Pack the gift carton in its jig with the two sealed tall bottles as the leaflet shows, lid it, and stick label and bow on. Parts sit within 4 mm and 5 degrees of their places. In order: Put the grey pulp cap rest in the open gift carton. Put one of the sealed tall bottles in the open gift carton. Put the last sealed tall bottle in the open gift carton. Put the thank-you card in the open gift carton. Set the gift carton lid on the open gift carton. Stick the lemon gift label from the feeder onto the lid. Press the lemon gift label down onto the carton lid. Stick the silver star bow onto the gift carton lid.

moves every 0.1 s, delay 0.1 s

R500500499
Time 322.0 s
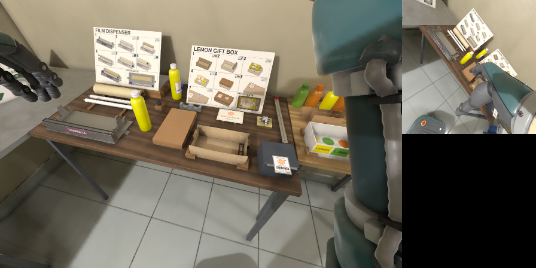C545 R438530289500600500486500599096t515488623i521606624m504606625r487607622l472604602e522485286 E492545

Rm500498500
Ri498500500m500481499r500489501l500498501
Ri496500500m500456485r500458494l502476507
Ri495500500m502446462r502437467l506446496
Rm502461457r503452448l507440467
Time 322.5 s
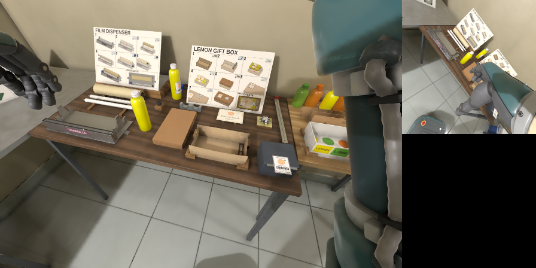C545 R438530289500600500486500599080t515488623i517606624m504559607r488560612l475574609e522485286 E492545

Ri498500500m502484471l505464455
Rl501491467
Rm500499494l500501486
Rm500500495r500500498l500501496
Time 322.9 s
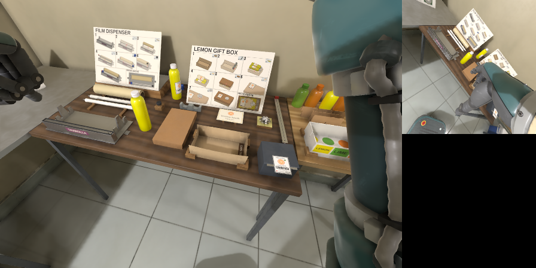C545 R438530289500600500486500599072t515488623i515605624m506543578r490540570l479538563e522485286 E492545

Rr500500496l500501497 B501502499
B505507498
B510515496
B516523494
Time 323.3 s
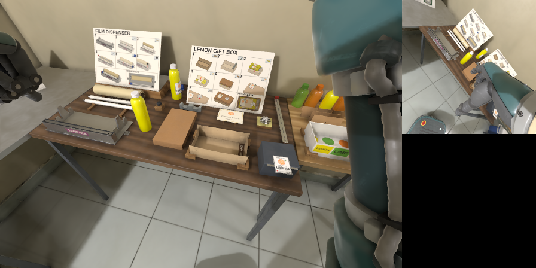C545 R438530289500600500486500599072t515488623i515606624m506543574r490540567l478539560e521486287 E492545

B521530492
B526537490
B530543488
B534548486
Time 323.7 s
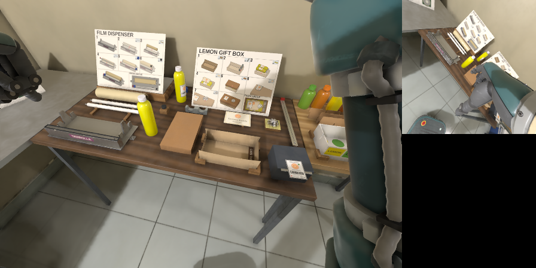C545 R438530289500600500486500599072t515488623i515606624m506543574r490540567l478539560e522486286 E492545

B537552485
B539555484
B541558484
B542560483
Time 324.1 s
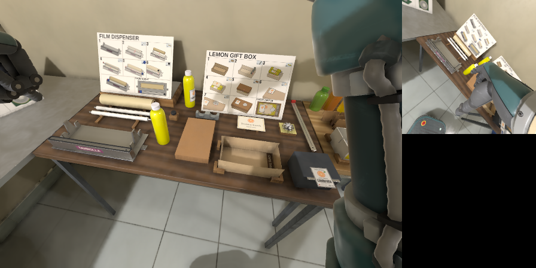C545 R438530289500600500486500599072t515488623i515606624m506543574r490540567l478539560e525485285 E492545

B543561483
B543561483
B542559484
B540557484
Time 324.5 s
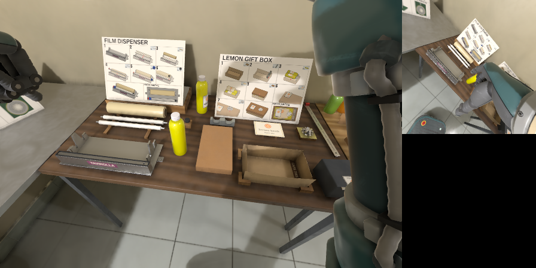C545 R438530289500600500486500599072t515488623i515606624m506543574r490540567l478539560e523485286 E492545

B538554485
B535550486
B532545487
B528539488
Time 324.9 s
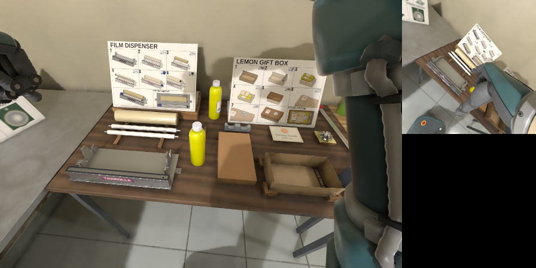C545 R438530289500600500486500599072t515488623i515606624m506543574r490540567l478539560e523485286 E492545

B523533490
B518526493
B513519495
R502499498 B508511497
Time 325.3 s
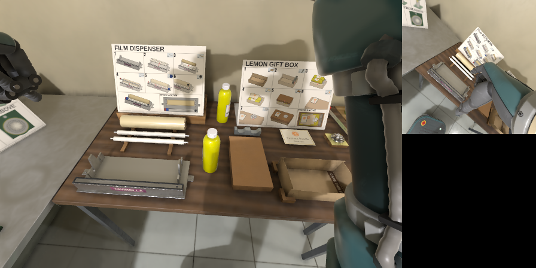C546 R438530289500600500486500599072t515488623i515606624m506543574r490540567l478539560e523485285 E492545

hold
hold
hold
hold
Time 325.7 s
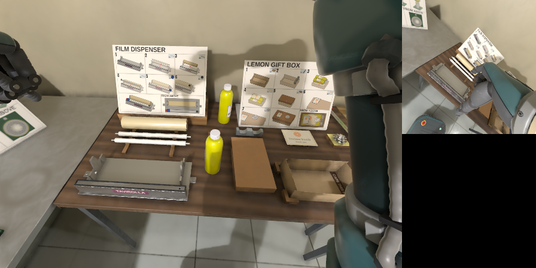C545 R438530289500600500486500599072t515488623i515606624m506543574r490540567l478539560e522485286 E492545

hold
hold
hold
hold
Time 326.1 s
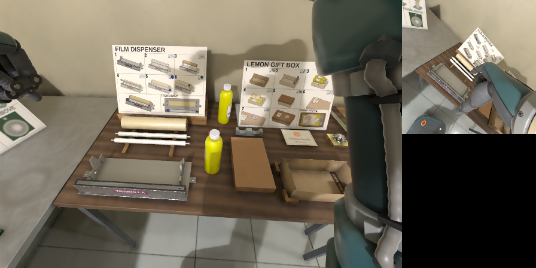C545 R438530289500600500486500599072t515488623i515606624m506543574r490540567l478539560e522485286 E492545

E496500
E478500
E447500
E412500
E383500
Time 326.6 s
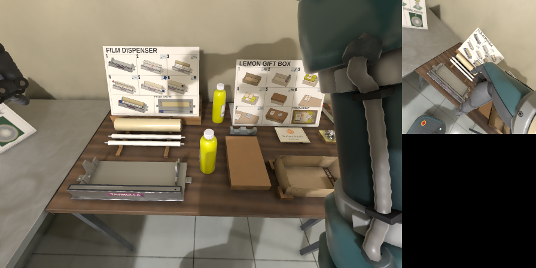C545 R432530282500600500475500597072t515488623i515606624m506543574r490540567l478539560e516485288 E485545

E368501
E371501
E390501
E424500
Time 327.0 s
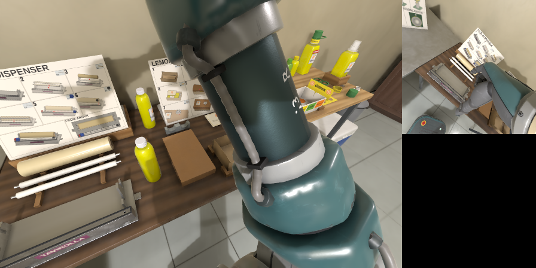C546 R414530241500600500430500572072t515488623i515606624m506543574r490540567l478539560e483485289 E455545

hold
hold
hold
hold
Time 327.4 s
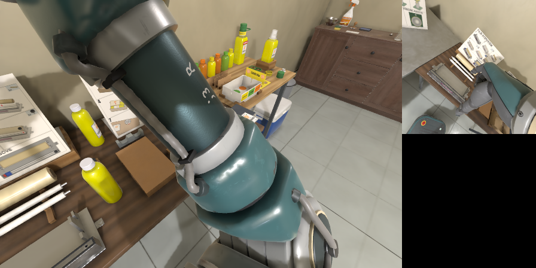C546 R413530225500600500418500557072t515488623i515606624m506543574r490540567l478539560e472485285 E444545

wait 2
R501501501
R501505508501498500500t500506502i500495502
R502510518501495500500t500511502i500489502
R502517532502491500500t500511501i500489501
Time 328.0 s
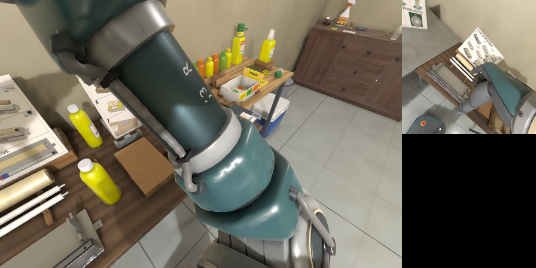C546 R413531227500600501416500555067t515491624i515602625m506543574r490540567l478539560e472486289 E444545

R503522543503489500500t500511500i500488500
R504527552504487500500t500509499i500490499
R504529555504486501500t500510500i500489500e520525556
R504531557504485501500t500511500i500488500e525529556
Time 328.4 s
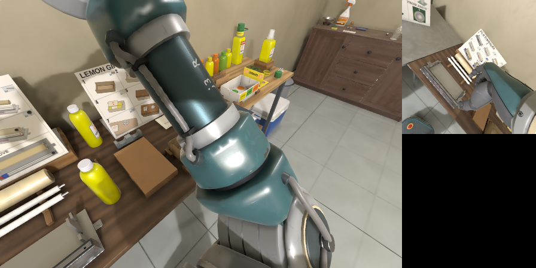C546 R414541245500600505409498540044t515506624i515586625m506543574r490540567l478539560e478495310 E444545

R504531556505485500500t500511500i500488500
R504531556505486500500t500510500i500495500
R503530556505486500500t500503500
R503530556504485500500t500507499i500489499m500500499r500501498l501500499
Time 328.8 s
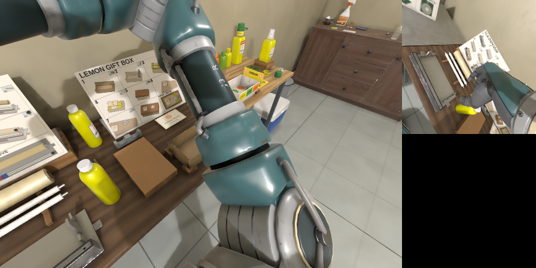C546 R415553269497599510402495520026t515518625i515575625m506543574r490540567l478539560e490509330 E444545

R503530556504485501500t500500499i500498500m500500501r500500499l501500500e543540537
R504531557504486501500t500505499i500495499m500500501e545539530
R504530556505486501500t500500501i500503500r500500501e545538524
R504531556505485500500e543537518
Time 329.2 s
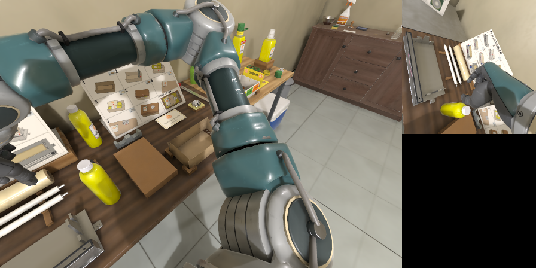C546 R416566293494599515400494499020t515522624i516569625m506543574r490540566l479539560e507526343 E444545

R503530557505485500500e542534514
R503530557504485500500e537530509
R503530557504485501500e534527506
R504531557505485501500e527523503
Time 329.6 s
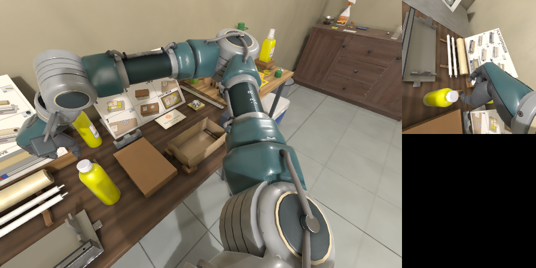C546 R417578316490598519403495478022t515521625i516572625m506543575r490540566l479539560e522538346 E444545

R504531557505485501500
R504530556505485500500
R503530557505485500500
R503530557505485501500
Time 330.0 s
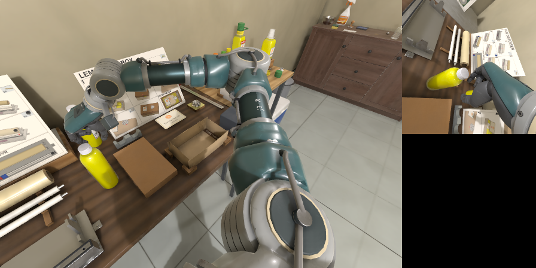C546 R419591340486596522409496458022t515521625i516572625m506543575r490540566l479539560e528546347 E444545

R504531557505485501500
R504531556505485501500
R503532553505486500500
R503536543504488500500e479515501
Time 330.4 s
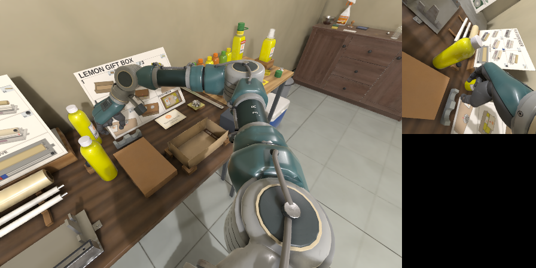C546 R420604364479595524420498440022t515521625i516572625m506543575r490540566l479539560e524553347 E444545

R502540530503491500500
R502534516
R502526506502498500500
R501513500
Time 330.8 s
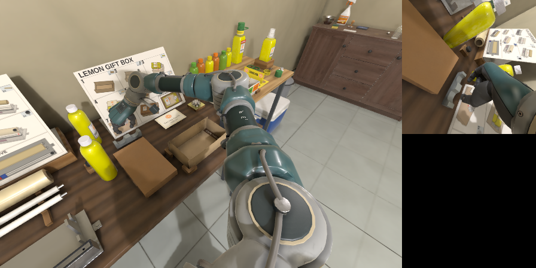C546 R421618376477594524427500432022t515521625i516572625m506543575r490540566l479539560e519558347 E444545

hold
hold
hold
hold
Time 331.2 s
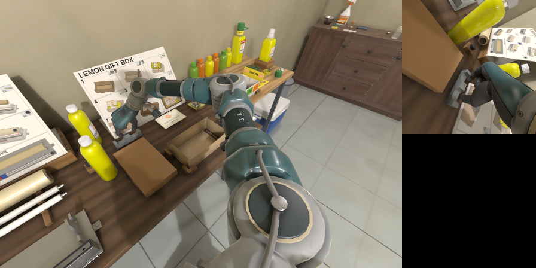C546 R421621376477594525427500432022t515521625i516572625m506543575r490540566l479539560e519559347 E444545

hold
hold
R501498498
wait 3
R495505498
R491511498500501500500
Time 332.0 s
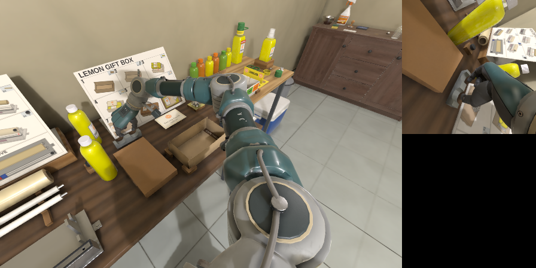C546 R421620376477594525427500432022t515521625i516572625m506543575r490540566l479539560e518559347 E444545

R492516498
R497515498
R501509498
hold
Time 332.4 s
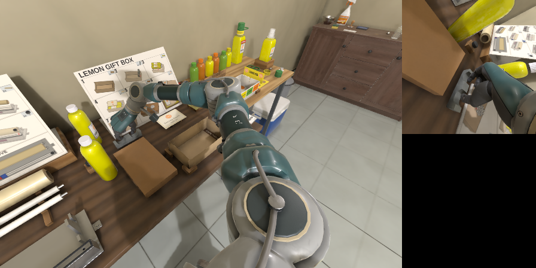C546 R418627376477594525426500432022t515521625i516572625m506543575r490540566l479539560e516562347 E444545

hold
hold
R500499499t500505499i500499500
Rt500511499i500493500
Rt500512500i500490501
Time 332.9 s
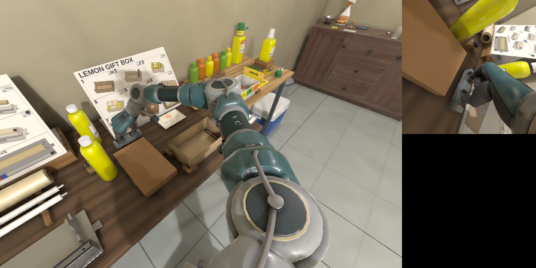C546 R418627376477594525426500432018t515524624i516571625m506543575r490540566l479539560e516562347 E444545

Rt500504500i500489500
Rt500501499i500498499m500500499
Rt501506497i501495497m500500497r500500498l500500498
R500498499t501508498i501497498r500500497
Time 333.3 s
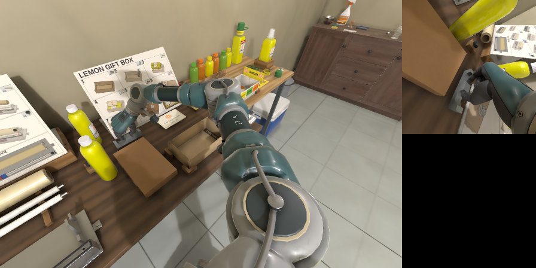C546 R418627376477594525426500432013t515527625i515566626m506543574r490540566l479539560e516562347 E444545

R501489498t501510498i501493498m500500497r500500497l500500497
R502477498500501500500m500500497r500500497
R509464499500504501500m500500497r500500497l500500498e515481502
R517455500500508501500i501491498m500500497r500500497l500501498e525476502
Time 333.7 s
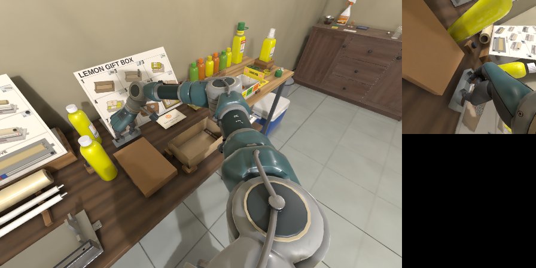C546 R419621376477594525426500433011t515529624i516567625m506544570r490540562l479539556e519558347 E444545

R531451501500515500500e541478499
R543456501500521499500m500500497r500500497l501501498e552484495
R555468502500526500500e561489489
R561483503500529500500t500509498m500500497r500501498l500501498
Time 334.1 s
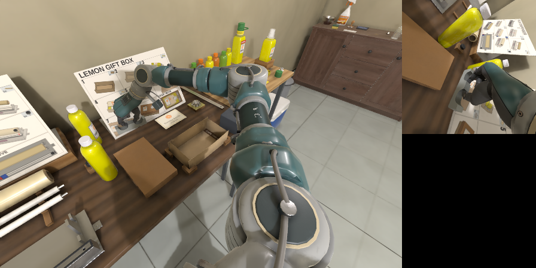C546 R433604377484594530412500452011t515529624i516567625m506544566r491540559l479541554e540551345 E444545

R565493503500531500500
R565497503500532500500
R565499503500532500500m500501499r499501499l500500498
R565499503499532500500
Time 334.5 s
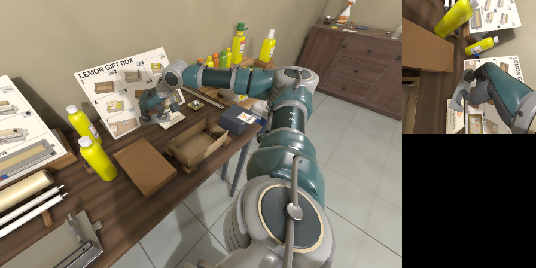C546 R460601379498594535400500494011t515529624i515567625m506544564r491541558l479541552e564552335 E444545

R565499504499532500500e544507468
R565499504500532500500m500501499r500501499e539510467
R564502504500531499500
R562504504500530499500
